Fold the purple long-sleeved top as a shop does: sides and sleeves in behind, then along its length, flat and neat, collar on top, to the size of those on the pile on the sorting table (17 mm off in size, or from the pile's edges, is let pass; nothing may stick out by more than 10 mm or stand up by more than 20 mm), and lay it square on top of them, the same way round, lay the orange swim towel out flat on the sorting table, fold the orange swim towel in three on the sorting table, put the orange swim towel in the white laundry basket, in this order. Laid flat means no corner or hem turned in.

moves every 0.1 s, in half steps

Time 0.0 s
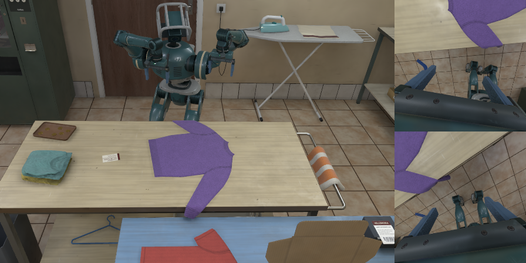C536 R448745694500600500404500528110e395704744 L537725681500600500404500528110e568699744

hold
R500496500 L500496500
R500482500e500482500 L500482500e500482500
R500466500e500464500 L500466500e500464500
R500452500e500454500 L500452500e498454501
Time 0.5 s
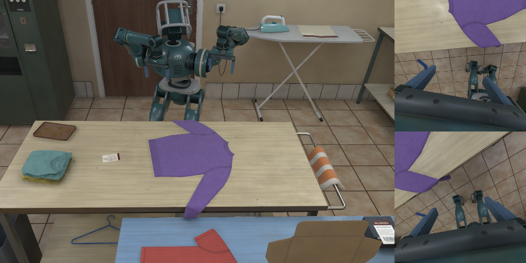C536 R448740694500600500404500528110e395700744 L538720681500600500404500528110e568695744

R500448500e503456501 L500448500e496454500
R500450500e503456501 L500450500e497456499
R500456500e500456500 L500454500e500456500
R500458500e500456500 L500458500e502456499
R500462500e497458499 L500462500e503458501
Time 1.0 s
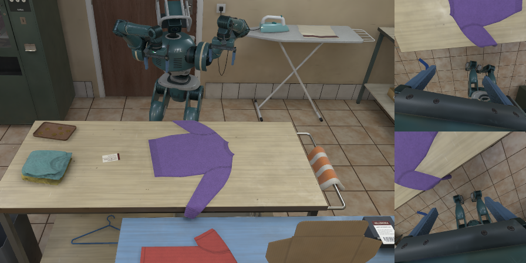C536 R448729694500600500404500528110e395688744 L537708681500600500404500528110e567683744

R500474500e495464498 L500474500e507466501
hold
hold
R500500500
hold
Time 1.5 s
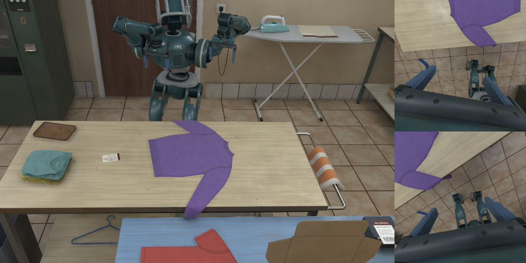C536 R448725694500600500404500528110e394684744 L538705681500600500404500528110e568679744

hold
B502500500
B510500500
B523500500
B537500500
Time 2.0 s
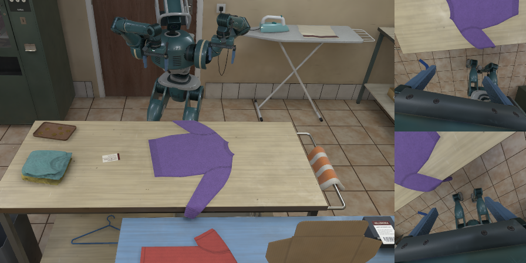C536 R448725691500600500404500528110e393684740 L537704678500600499404500528110e567679740

B549500500
B558500500
B562500500
B562500500
B557500500
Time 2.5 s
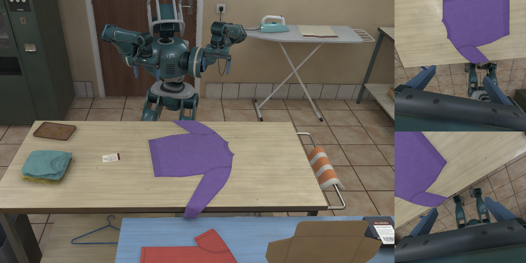C536 R438725659500600500404500528110e385684712 L527705646500600500404500528110e559679712

B549500500
B538500500
B525500500
hold
hold
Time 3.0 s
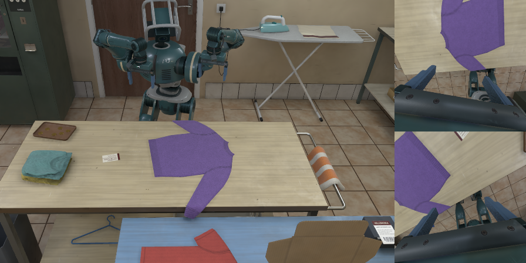C536 R434726644500600501404500528110e380684695 L523705631501600500404500528110e554679694

hold
hold
hold
hold
hold
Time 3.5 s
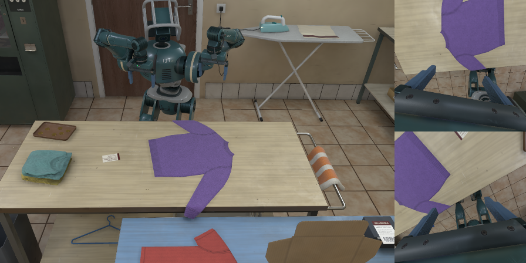C536 R435725646500600500404500528110e381684695 L524705633500600500404500528110e554679695

R481502491496500502500
R458504480495500502500
R431506468490500502500
R412506461486502502500
R404508458486502504500
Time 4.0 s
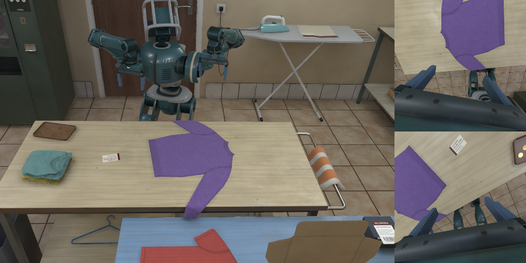C536 R419727639498600492404500529110e372685697 L524705632500600500404500528110e554679695

R403508456486500504500e451508518
R403508456485500505500
R403506456485502505500
R403508456485502505500
R402508454485500505500
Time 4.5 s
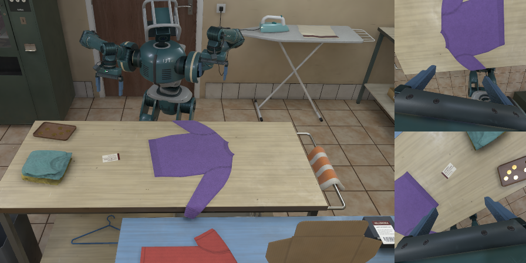C536 R393729627494598479404500529110e360689701 L524705632500600500404500528110e554679695

R403506456485500505500
R403506456485502505500
R403508456486502504500
R403508456486500504500e475516509
R403506456485500505500
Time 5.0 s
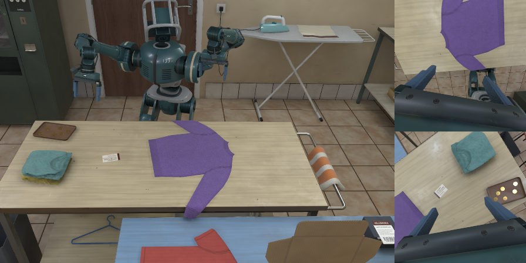C536 R370731617491594469404500530110e351694703 L524705632500600500404500528110e554679695

R404506458485502505500
R403506456485502505500
R406506457485502505500
R423506467487500506500
R445504476491500504500
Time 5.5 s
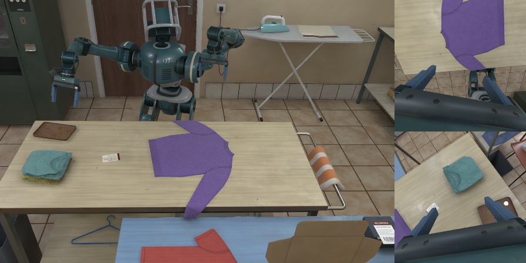C536 R345733606486589456405500530110e347700703 L523705632500600500404500528110e554679695

R472500486
hold
hold
hold
R500500500
hold
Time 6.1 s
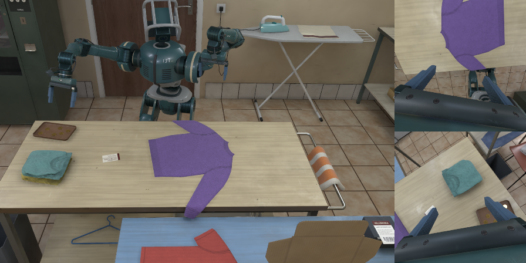C536 R342733605486588455405500530110e346701703 L524705632500600500404500528110e554679695

B498502504
B493507517
B487514535
B480520552
B476524562
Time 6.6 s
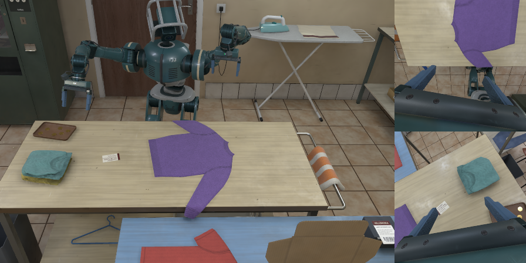C536 R367733597491588454402500519110e357701696 L544705645501600500401501517110e564679707

B474526566
B476525563
B479521555
B485516541
B492509523
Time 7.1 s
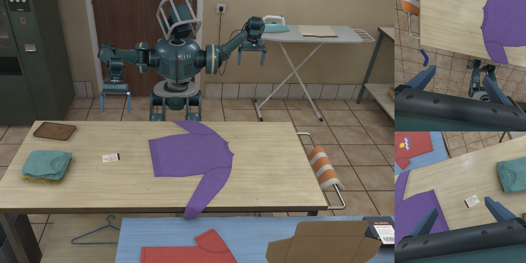C536 R412733592500588453400500500110e384701686 L576705673500600500400500497110e585679740

hold
hold
hold
hold
hold
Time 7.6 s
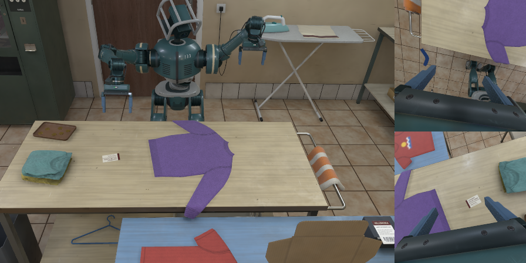C536 R412733591500588453400500500110e386701685 L576705673500600500400500497110e585679742

hold
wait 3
R503500501499500498500
R511502500500500496500
R520506500501500488500
R533510500501500482500
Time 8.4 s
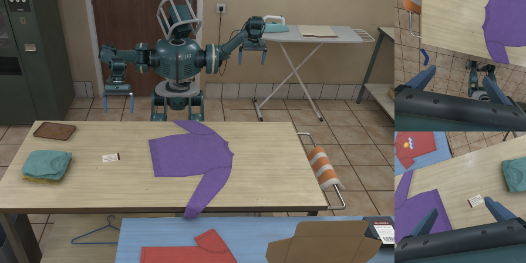C536 R414734591503588453400504500110e386702685 L576705673500600500400500497110e586679742

R544510500503502477500e502502499
R555510501502502471500e502500499
R565510503504504465500e501506497
R573510506508506459500e498514496
R583506509509506452500e499512494
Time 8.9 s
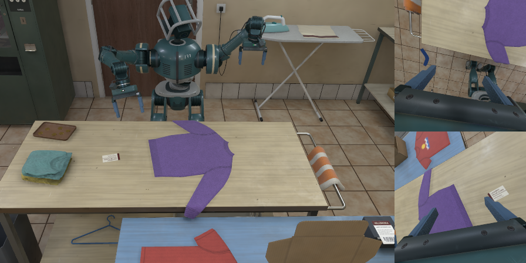C536 R429736592527585455405532504110e386703684 L576705673500600500400500497110e586679742

R588500511511508447500e498512495
R590494514516512442500e496514495
R592486515522514437500e498516495
R592480513527516433500e499516494
R589472512531520429500e498518495
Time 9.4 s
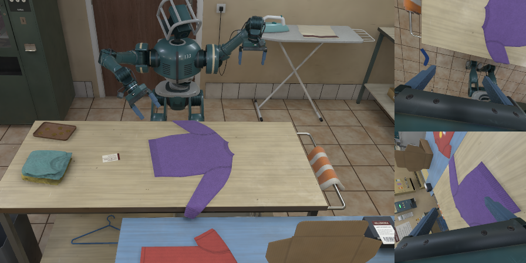C536 R451735594560570461431570519110e386707683 L576705673500600500400500497110e586679742

R583464513537522426500e497520493
R574458508543524426500e497522493
R563456502550526425500e499522492
R550456495558528424500e498522495
R536458488564530423500e496522495
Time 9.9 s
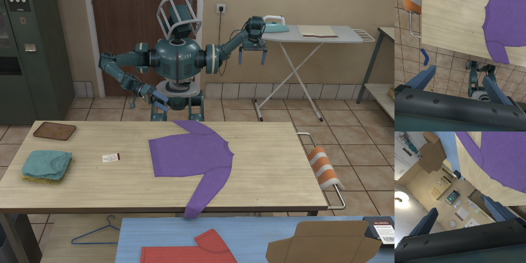C536 R472724596588529462502577564110e385712681 L576705673500600500400500497110e586679742

R524464480568530423500e496522495
R512476473576530424500e498524495
R501490464581532426500e498526495
R490504454582536428500e499524494
R473514440580544435500
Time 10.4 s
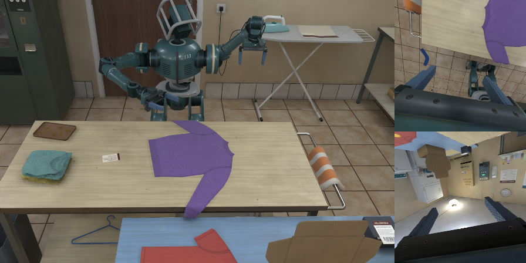C536 R475718589585501447553510584110e385718679 L576705673500600500400500497110e586679742

R457526429575552447500
R447540432571558457500
R445560446569558464500e513500494
R444574464569556469500
R448588486571554472500
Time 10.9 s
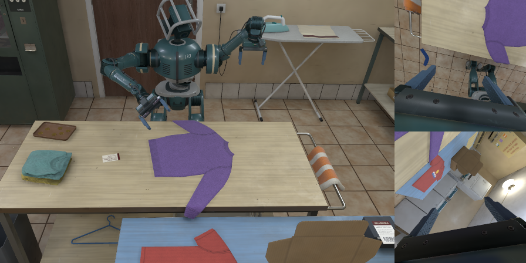C536 R461732573548520415571435525110e388718678 L576705673500600500400500497110e586679742

R454592505571552477500
R461596526571548481500
R464594542570544484500
R472590559567542487500e513490499
R479582571565538493500e516488497
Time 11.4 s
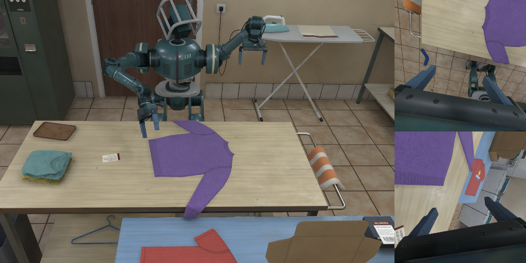C536 R451756580520566427553430452110e391717677 L576705673500600500400500497110e586679742

R483570580562534496500e513490499
R487560583558530498500e512496497
R490548586553526500500e512494497
R494538584549522502500
R494526579546518504500
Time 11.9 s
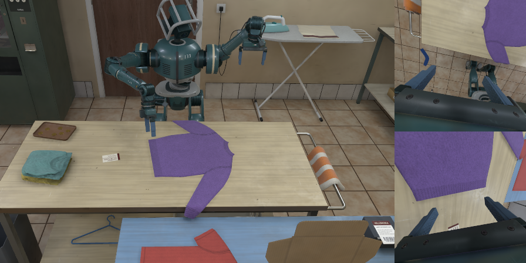C536 R448770602507593465533465412110e393715676 L576705673500600500400500497110e586679742

R495520572542516505500
R498512563535512504500e510496498
R498508554528510505500e508494499
R498504545524508505500e506496499
R499502536519506503500e505500498
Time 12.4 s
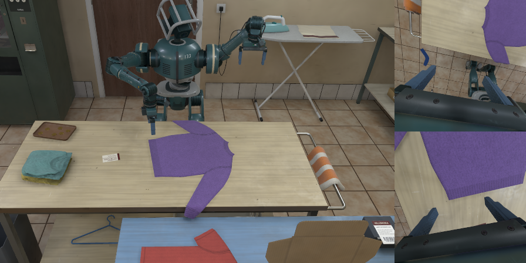C536 R448774619501600494523494403110e395714676 L576705673500600500400500497110e586679742

R497502523512502503500e504502498
R497500512507502501500e502498499
R500500504
R500500500500500500500
hold
hold
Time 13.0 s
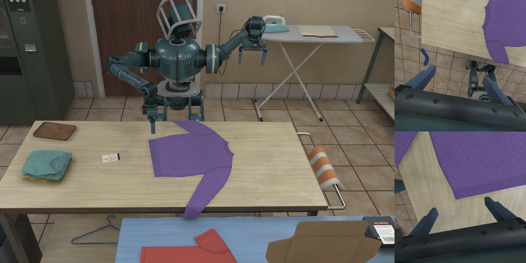C536 R447774622500600500521500402110e396714676 L576705673500600500400500497110e586679742

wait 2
L505500502498500501500
L511500504495502502500
L513502505493502503500e508508518
L518502505491504504500e508506523
L520502506489504505500e512510527
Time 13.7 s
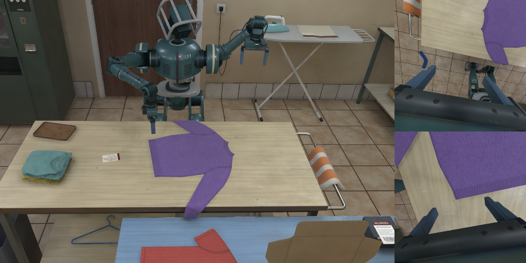C536 R447774622500600500521500402110e396714676 L579705674498600495400498499110e587680745

L526502508485506507500e517516532
L528506509483508506500e519520537
L528508509481508506500e522524538
L528510509479510507500e524530539
L527512507477512508500e526536539
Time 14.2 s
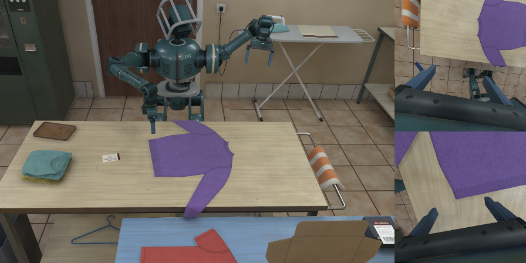C536 R447774622500600500521500402110e396714676 L586707676491598480400492506110e593686755

L526514504475514509500e526540539
L524518500475516509500e525544537
L520520495473518508500e526550534
L514522492470520507500e527556532
L505522487468522506500e528562527
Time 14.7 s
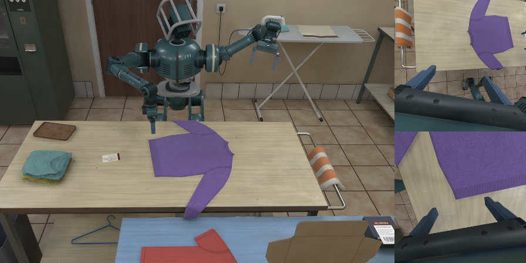C536 R447774622500600500521500402110e396714676 L591711676479589459404488524110e600699764

L495520480466524507500e528566518
R500500500 L486518473465526505500e526568508
L476518467464528503500e523568498
L466514463464530503500e523570487
L456510461463532501500e522570475
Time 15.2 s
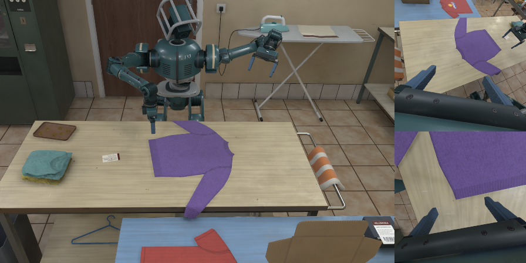C536 R447774622500600500521500402110e396714676 L587716668463571440413496550110e607717765

L445506457464532499500e518564463
L433504453467532495500e515558451
L421504452471534493500e511548438
L408508452474536492500
Re500502500 L393518452481538491500e501536414
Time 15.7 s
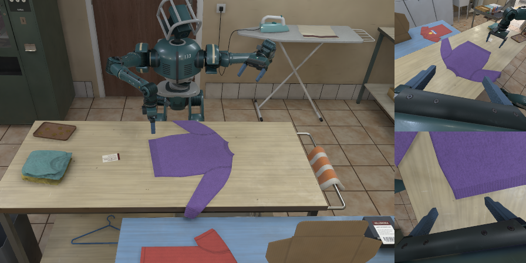C536 R447774622500600500521500402110e396714676 L568718656446555437433517572110e610731751

Re500500500 L379534456491538489500e493522407
Re500500500 L372548464502538486500e487506403
Re500500500 L373566476511536482500e481498403
Re500500500 L382576487517534479500e474490409
L394582498520532476500e468484414
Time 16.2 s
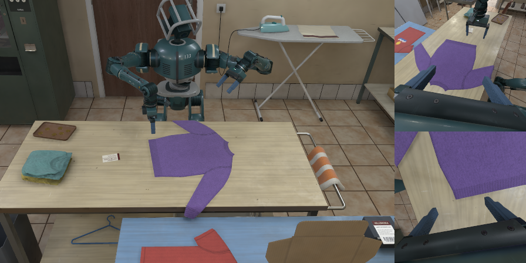C536 R447774622500600500521500402110e396714676 L536732648436565459464521591110e606733726

L404580506521528473500e467480423
L414578513519526469500e463472427
L427576518518524468500e459464433
L441572520516522467500e458464440
L455566522513520466500e459466448
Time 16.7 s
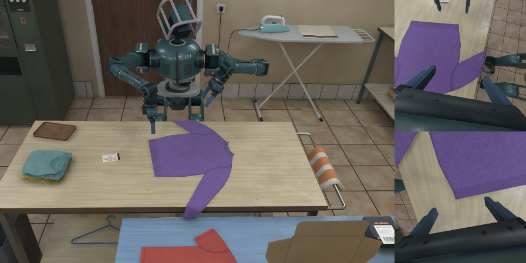C536 R447774622500600500521500402110e396714676 L514752652450586486491511599110e596726707

L468560521510518465500e457462454
L478556519507516466500e459462462
L488550517505512467500e462462469
L497542517506510469500e463466473
L501534513505508472500e466466478
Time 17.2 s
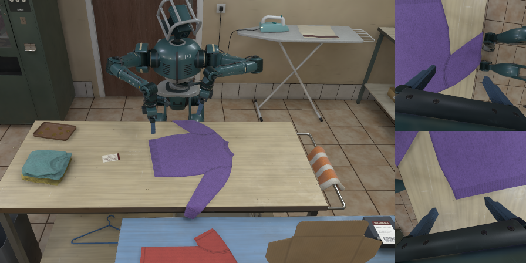C536 R447774622500600500521500402110e396714676 L509766656475597497506505600110e585716697

L506530508502508475500e470472483
L508526507501506478500e474478486
L510520507502506479500e477478488
L509514505502504484500e481482491
L507508501500502489500e487488495
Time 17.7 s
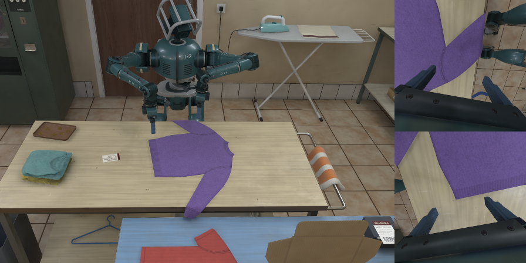C536 R447774622500600500521500402110e396714676 L511773659497600500513500599110e579710694

L505506502499502494500e493492499
hold
L500500500
hold
hold
R500508500500500500460 L500508500500500500460
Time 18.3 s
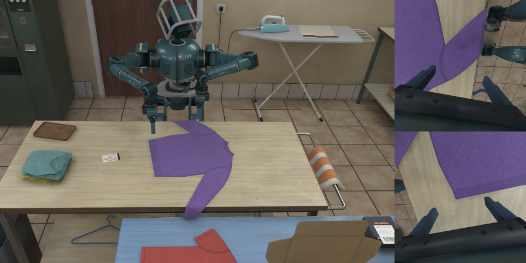C536 R447774622500600500521500402110e396714676 L512774659500600500514500599110e578709694

R500520500500500500460 L500520500500500500460
R500532500500500500460 L500532500500500500460
R500540500500500500460 L500540500500498500460
R500544500500500500460 L500544500502498499460
R500544500500500500460 L499544498500500500465
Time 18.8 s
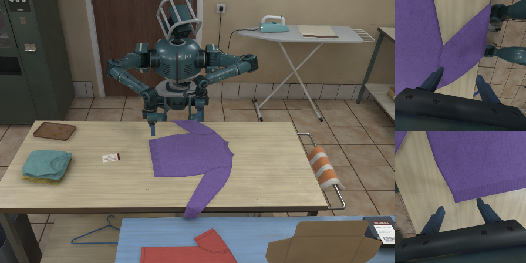C536 R447782622500600500521500402071e395718675 L512782659500600500513500599071e577713692

R500544500500500500462 L499542498
R500542500e501514497 L498544501
R500542500 L498544501
R500542500 L500542500
R500536500 L500534500e496506495
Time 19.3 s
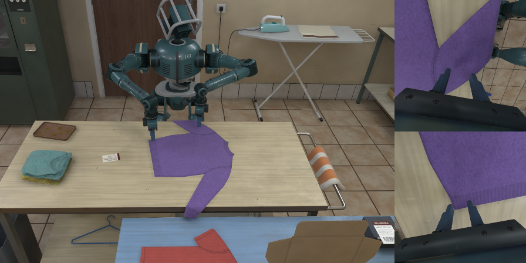C536 R447793622500600500521500402033e395723674 L511793659500600500513500599045e577718690

R500524500 L500524500e493506494
R500512500 L500510500e497504497
hold
hold
L500500500
R500500500
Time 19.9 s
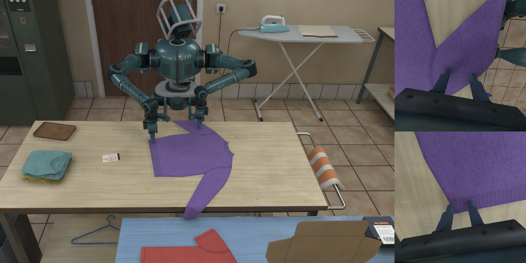C536 R447797622500600500521500402033e396725674 L511797659500600500513500599045e576719689

R500502500 L500504500
R500506500 L500506500
R500508500 L500508500
R499508498 L500508500
R499506498
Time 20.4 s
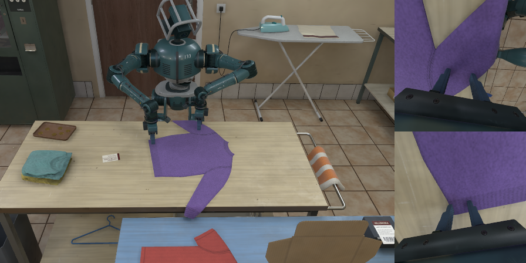C536 R447798622500600500521500402033e396726673 L511798659500600500513500599045e576720689

hold
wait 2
R501500497 L500504500
R502500495 L500506500
R503502497
R502504499
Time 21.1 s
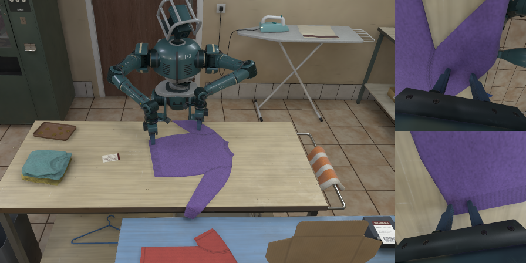C536 R447799621500600500521500402033e396726673 L511799659500600500513500599045e576720689

R500504500 L500504500
hold
R500502500
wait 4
R500502500
R500504500
hold
hold
hold
R500504500502500499492 L500504500502500499492
hold
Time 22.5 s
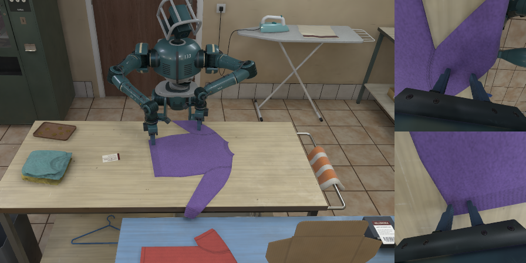C536 R447799621500600500521500402031e396727673 L511799659500600500513500599043e576720689

L500504500500500500500
R500504500500500500492 L500504500500500500492
hold
R500504500500500500493 L500504500500500500492
hold
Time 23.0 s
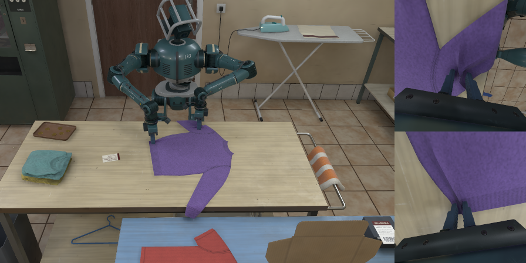C536 R448799621500600500521500402010e396727673 L511799659500600500513500599022e576720689

R500504500500500500496 L501504502500500500492
hold
R498504501501500502497 L503504501502500499494
hold
L500504500502500499497
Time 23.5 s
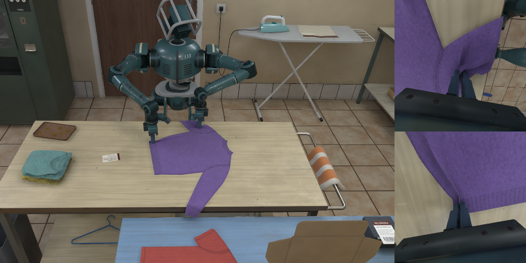C536 R448799621500600500521500402004e397727673 L511799659500600500514500599008e576720689

hold
L501504502500500500497
hold
hold
hold
